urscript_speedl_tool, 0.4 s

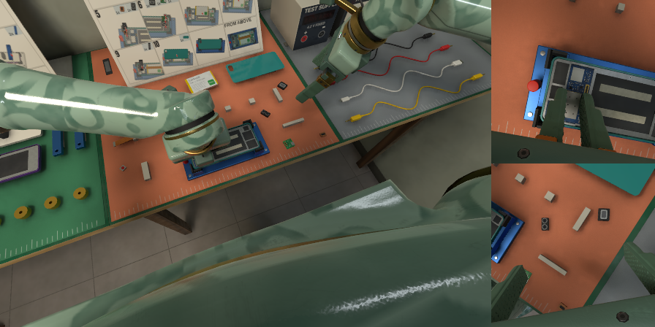R 147 362 374, -38 91 18, 41 -1 91, 110. L -98 438 228, -11 95 28, 93 1 36, 16. Base. Camera 480, 0 91 41, 100 0 0

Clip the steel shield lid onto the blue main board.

speedl(in_tool([0.000, 0.000, 0.000, 0.00, 0.00, 0.00]), a=5) # right
rq_move(0) # right
speedl(in_tool([-0.002, 0.000, 0.005, 0.00, 0.00, 0.00]), a=5) # left
rq_move(241) # left
set_base([0.000, 0.000, 0.000])
